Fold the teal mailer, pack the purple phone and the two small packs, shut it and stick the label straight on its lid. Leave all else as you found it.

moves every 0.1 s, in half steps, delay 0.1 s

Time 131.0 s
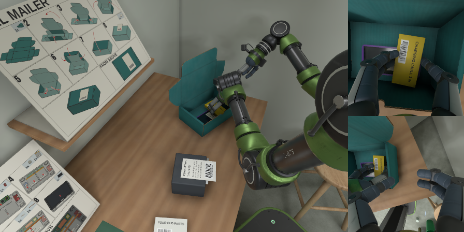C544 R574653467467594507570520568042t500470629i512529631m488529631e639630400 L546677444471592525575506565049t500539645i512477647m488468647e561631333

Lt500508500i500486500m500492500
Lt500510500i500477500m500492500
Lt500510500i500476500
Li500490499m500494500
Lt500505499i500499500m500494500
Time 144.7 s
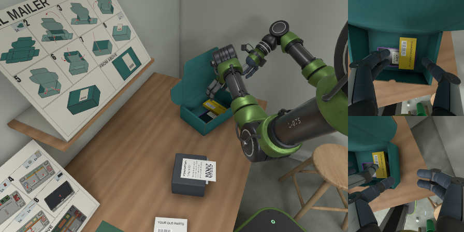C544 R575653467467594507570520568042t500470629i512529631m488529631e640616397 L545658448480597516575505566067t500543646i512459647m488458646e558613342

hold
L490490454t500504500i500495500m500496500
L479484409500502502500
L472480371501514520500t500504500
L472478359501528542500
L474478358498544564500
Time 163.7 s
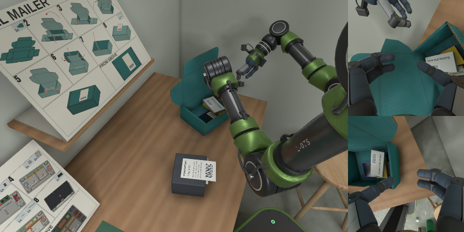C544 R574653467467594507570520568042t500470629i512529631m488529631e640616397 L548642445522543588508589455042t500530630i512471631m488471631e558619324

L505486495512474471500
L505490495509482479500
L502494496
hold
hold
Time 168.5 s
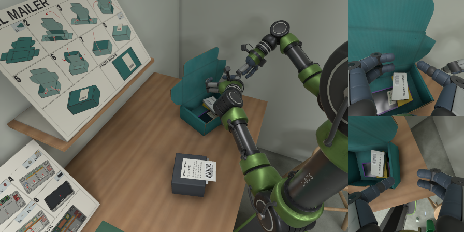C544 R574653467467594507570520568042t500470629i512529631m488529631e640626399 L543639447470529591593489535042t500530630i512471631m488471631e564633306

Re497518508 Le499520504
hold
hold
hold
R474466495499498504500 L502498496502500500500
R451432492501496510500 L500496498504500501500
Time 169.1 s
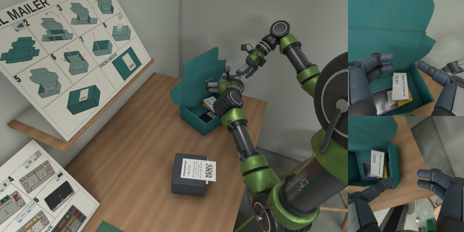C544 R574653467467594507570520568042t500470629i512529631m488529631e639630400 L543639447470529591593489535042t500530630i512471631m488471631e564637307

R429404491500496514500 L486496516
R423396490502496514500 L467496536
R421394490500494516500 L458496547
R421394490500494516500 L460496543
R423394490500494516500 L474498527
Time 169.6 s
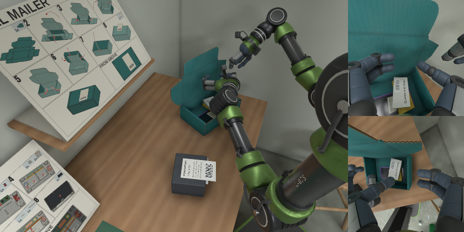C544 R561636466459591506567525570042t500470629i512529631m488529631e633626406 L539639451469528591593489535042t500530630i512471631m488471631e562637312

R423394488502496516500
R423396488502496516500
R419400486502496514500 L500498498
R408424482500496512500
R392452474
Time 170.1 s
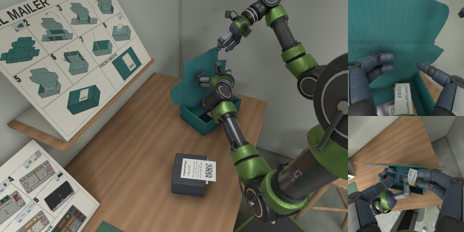C544 R545614464449586505561532572042t500470629i512529631m488529631e623619413 L536639455470528591593488535042t500530630i512471631m488471631e561636316

R381480465
R382498461
R404530462
R436558466
R478554463 L502500496504500502500
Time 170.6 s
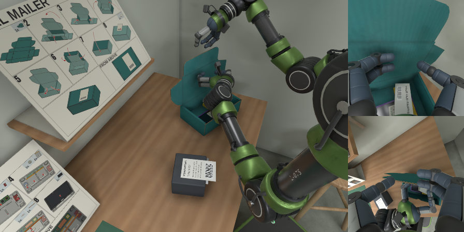C544 R522610458447584504559534573042t500470629i512529631m488529631e612613413 L535639455469528591593488535042t500530630i512471631m488471631e561636316

R516532456 L507502495507500507500
R543512445 L514506486516500514500
R557508435 L521508476522500519500
R564514427 L524512471526500521500
R564522425 L524514473526500521500
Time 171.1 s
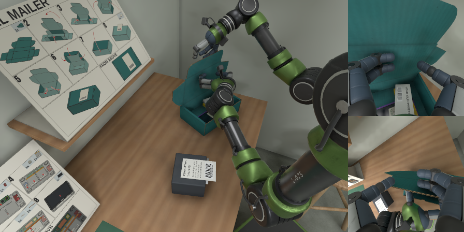C544 R523617449446584505559534573042t500470629i512529631m488529631e616620405 L537639453468519593594492534042t500530630i512471630m488471631e562637312

R561534429 L521514476524500521500
R557544435 L517514480520500517500
R547550446 L512510485514500514500i500497502
R536554458 L507506491511500509500i500495503
R524550471 L502500496509502507500i500493504
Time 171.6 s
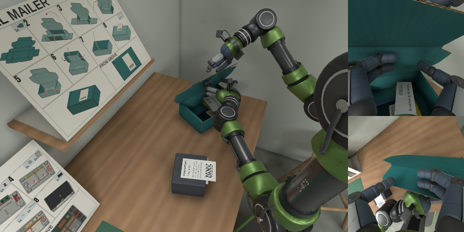C544 R535624435446584505559534574041t500470629i512529631m488529630e627629394 L542643448466500594594499534040t500530630i512476628m488471631e564637306

R517546480 L502498498505502505500i500492504
R509532489m500503502 Li500491504
Rm500504502 L500494502i500491504
hold
R502504498m500505502 Li500493503
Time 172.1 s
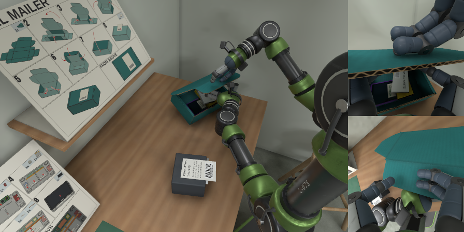C544 R538631431446584505559534573040t500470629i512529631m488526629e632632388 L543643447467496594594501533041t500530630i512472630m488471631e564637305

hold
Rm500505502
hold
R495490505t500498500i500502500m500508502 L507494495494500497500t500502500i500493501m500498500
R484468518 L519494480485502488500
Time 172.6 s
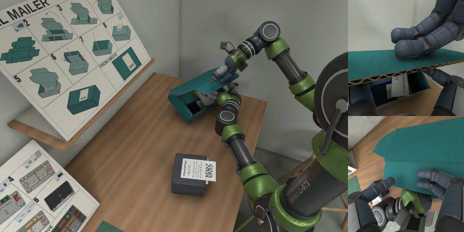C544 R538631431446584505559534573041t500470629i512529631m488528630e632632388 L542643447467496594594501533043t500530630i512470632m488471631e564637305

R472450531i500502500m500509502 L522494467478502483500
R464442542m500507502 L514496455476504485500i500499500
R460444545m500504501 L502496450477504491500i500504499
R457444549m500502501 L494498449478504495500i500505498
R480450548505498509500m500499500 L477496447476508499500
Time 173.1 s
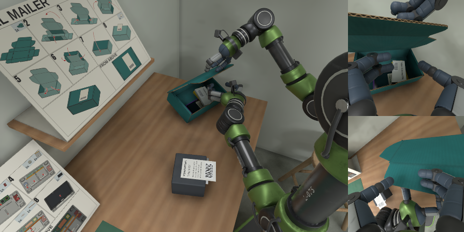C544 R532622438446584504559534573048t500468629i512531631m488536632e625628396 L545643440469512594595498532047t500532630i512465632m488469631e566637299

R518456549511496522500m500498500 L443490444469514502500i500503499
R556464549516494534500m500497499 L413484439463518505500
R578466552519494543500m500496499 L395482434459520509500i500501500
R584468553520492545500 L387484435459520509500
R584470553520492545500m500497499 L381486438463520509500
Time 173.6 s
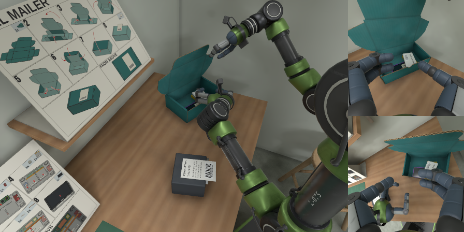C544 R538613449431572509550538578046t500468629i512531631m488533631e627626401 L531641428479534592598506520046t500532630i512469631m488469631e567637297

R580470553521492543500 L377490450471518502500
R580470553521494543500 L377498470487512494500
R580470553521494543500 L395504487499506490500
R582470553521492543500 L430504497
R582470553520492545500 L464500499
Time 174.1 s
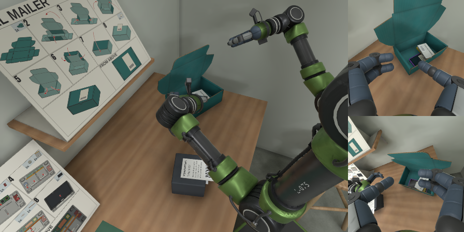C544 R554606461412545513533539586045t500468629i512531631m488531631e639630399 L507641420488546588599507510046t500532630i512469631m488469631e557637310

R582470553520492545500
R574490552522492537500
R559522546527492522500
R534562533532494502500
R506596517532496484500
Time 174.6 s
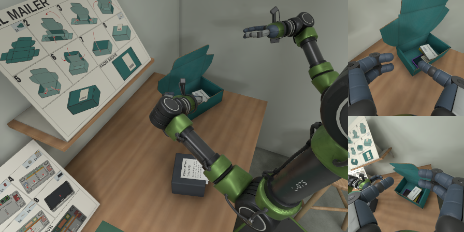C544 R569604472403519513518530594045t500468629i512531631m488531631e645630402 L505641420488545588599506510046t500532630i512469631m488469631e554636311

R488618502530500470500
R476626495529500461500
R474626495527502459500
R474622495527502461500
R480602495522502467500
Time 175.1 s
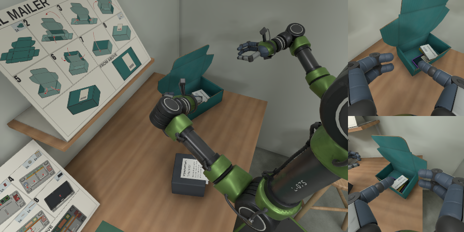C544 R566629473408536518521505598045t500468629i512531631m488531631e645630400 L505641420488545588599507510046t500532630i512469631m488469631e554636311

R488566497515500478500
R496532498
hold
R500502498
hold
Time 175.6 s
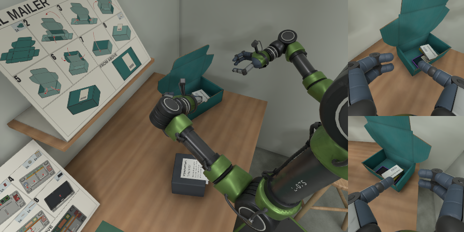C544 R564641473414545522521494597045t500468629i512531631m488531631e644631397 L505641420488545588599507510046t500532630i512469631m488469631e554636311

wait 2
R486514498493514493500t500503500i500497500m500497500 L502516514495488493500t500497500i500503500m500503500
R470532500485526488500t500503499i500498499m500498499 L502532531488476486500t500497499i500502499m500502499
R456546498480536483500t500502500i500498500m500497500 L505546543480466479500t500498500i500503500m500502500
R452550498478538483500t500503499i500498499m500497499 L504550547478462479500t500497499i500502499m500502499
R450550500476540483500t500500501i500500501m500500501 L504552547478462479500t500500501i500500501m500500501
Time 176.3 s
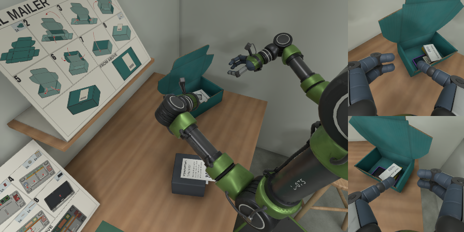C544 R559646473421553529535500594041t500471629i512529630m488529630e643632395 L505647425481553583597500523041t500529629i512471630m488471630e555636312

R452550500476540483500m500500501 L504550547480462479500i500501500m500501500
R452550500476540483500i500500501 L504550547480462479500
R452552500478540483500 L502552547480462479500
R456556500480534483500 L501556542482466482500
R463562503483528488500 L500560534486474486500
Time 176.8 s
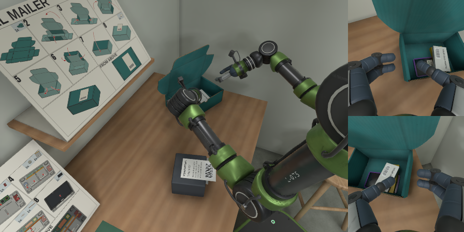C544 R549658474438568539560509579041t500470630i512528631m488528631e639632392 L505658435469568566587491549040t500529630i512472630m488472630e554635317

R475562505491518493500 L499564524491484491500
R485562504 L498562514
R494558501 L497558506
R498550500500500500500 L498550502
R500534500 L500532500
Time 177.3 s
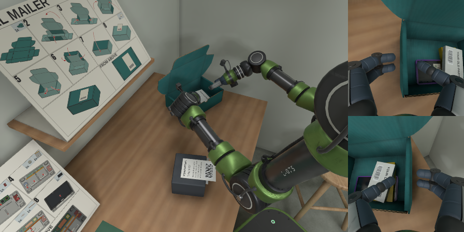C544 R545671475446573541569510572041t500470630i512528631m488528631e636632393 L504671439467573560581489558040t500529630i512472630m488472630e553634322

L500516500
hold
hold
hold
Rt500505500i500495500m500495500 Lt500495499i500504500m500504500
Li500505500m500505500
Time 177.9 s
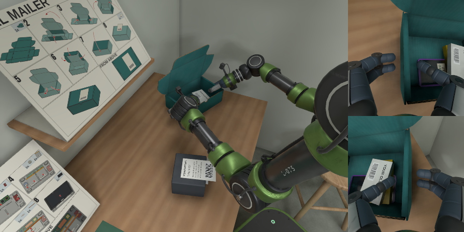C544 R545674475446573541569510572040t500470630i512528631m488528631e636631393 L504675440467573560581489557040t500529630i512472630m488472630e552634322

Rt500506500i500495500m500494500 Lt500494499
Rt500506500i500495500m500494500 Lt500495500i500505500m500505500
Rt500505500i500495500m500494500 Lt500495500i500505500m500505500
Rt500506500i500495500m500494500 Lt500496500i500505500
Rt500506500i500495500m500494500 Lt500495500i500505500m500505500
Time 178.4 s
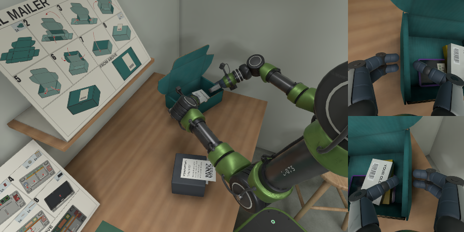C544 R545674475446573541569510572024t500479630i512520631m488520631e636631393 L504675440467573560581489557025t500521629i512480630m488479630e552634322

Rt500505500i500495500m500494500 Lt500495500i500505500m500505500
Rt500505500i500495500m500494500 Li500505500
Rt500505500i500495500m500494500 Lt500495500i500505500m500505500
Rt500505500i500495500m500500499 Lt500495500i500505500m500505500
Rt500505500i500497500 Li500499500
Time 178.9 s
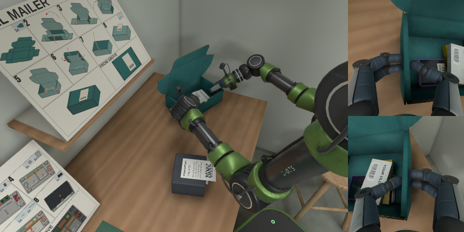C544 R545674475446573541569510572009t500487630i512514631m488513632e636631393 L504675440467573560581489557012t500515629i512486631m488485630e552634322

Ri500500499 Lt500495500m500499500
Rt500503497i500496497m500494497 Lt500495500i500498500
Rt500507494i500492495m500490496 Lt500497498i500504498m500504498
Rt500509492i500489494m500488495 Lt500495496i500508497m500509497
Rt500509494m500490496 Lt500493493i500511495m500512494
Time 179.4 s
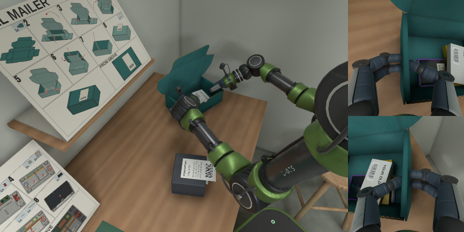C544 R545675475446573541569510572006t500490629i512513630m488513630e636631393 L504675440467573560581489557007t500510629i512485630m488485631e552634322

Ri500491496 Li500509496m500511495
Lt500492494i500509496
Lt500492495
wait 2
R501496494498500500500 L504496499498500498500
R503494492496500498500 L506494497497500496500
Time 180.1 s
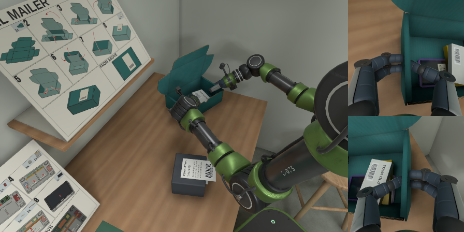C544 R545675475446574541569510572005t500490629i512513631m488513630e636631393 L503675439467573560581490558006t500510628i512487630m488487630e552634322

R506490487493500495500 L511490491493500493500
R510484483489498491500 L516484486491500491500
R517480476483498488500 L521480478486500486500
R522476471480500483500 L526476473482500484500
R527472465476500481500 L528472469476500479500
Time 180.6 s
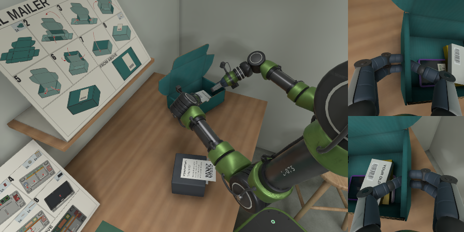C544 R547673473451579536569511571005t500490629i512513631m488513631e636631393 L506673437471579554580489559006t500510628i512487630m488487630e552634322

R527470463474500479500 L531470466474500479500
R527472463474500479500 L531472466475500477500
R527474465474500479500 L530474468476500479500
R524476467476498481500 L528478471478500479500
R522480471478498483500 L525478475480500481500
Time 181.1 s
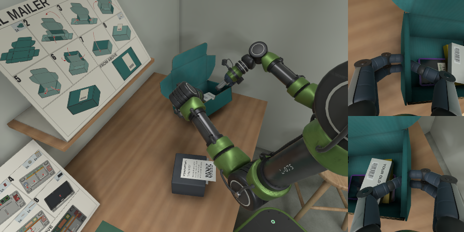C544 R553668466464591521572512569005t500490629i512513631m488513631e635631394 L512669430484590540578487561006t500510628i512487630m488487630e552634323

R517482478482500486500 L519482480482502484500
R510484483483500488500 L514484486484502486500
R505486491487500490500 L509486493487500488500
R501488494489500491500 L504488497489500491500
R499490496491500493500i500491494 L502490500493500491500
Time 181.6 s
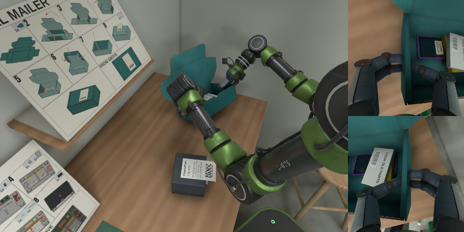C544 R557666462473596510573513567005t500490629i512513631m488513631e633629397 L515666426494596528577487562006t500510628i512487630m488487630e549632326

R496492498493500495500 L502492502495500493500
L502494502
R498496498
hold
hold
R501498496503500504500 L504498499504500502500
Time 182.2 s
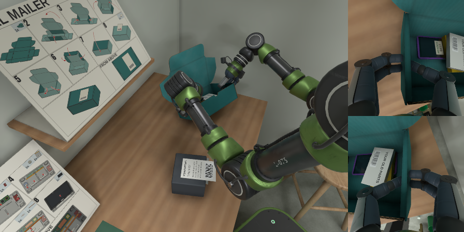C544 R556665462476597506573513567005t500490629i512513631m488513631e631628400 L515665426497597525577486563006t500510628i512487630m488487630e548631329

R503500492507500507500 L507500495507500505500
R508506487513500512500 L511506489513500510500
R512510481518500516500 L516510486518500514500
R515516478524500521500 L518516482526500519500
R517520476529500526500 L521522480531500524500
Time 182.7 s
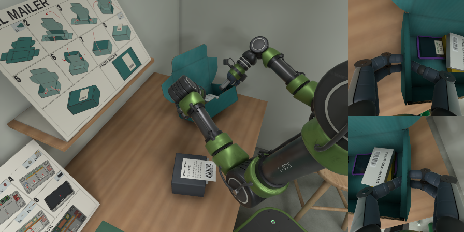C544 R558667461470595514572513568005t500490629i512513631m488513631e634630396 L516667425491594532578487562006t500510628i512487630m488487630e551633325

R517524476531498528500 L521526478533500526500
R517526476533498528500 L521526478533500528500
R515524478529500526500 L519526480531500526500
R512522481527500524500 L516524484527500522500
R510518485522500521500 L514520488522500517500
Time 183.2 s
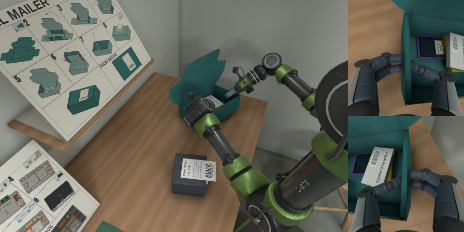C544 R561672457454583532570511571005t500490629i512513630m488513631e645636381 L519672421474582551580489559006t500510628i512487630m488487630e561637309

R507516489518500516500 L509516491518500514500
R505510493513500512500 L507510495513500510500
R503506494509500509500 L504506497509500507500
hold
L504500499
